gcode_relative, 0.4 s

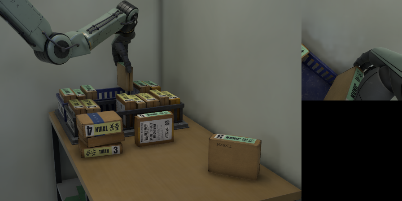R 683 298 194, 16 -1 -99, 14 99 1, 115, tips 20 -20 143, 26 132 145, 5 130 148, -16 127 145. Base. Camera -23 -1221 521, 46 84 -27, 88 -48 -1

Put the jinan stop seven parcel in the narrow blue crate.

G91 G1 X0.5 Y1.6 Z-58.9 A0.0 B0.2 C0.5 S115.2
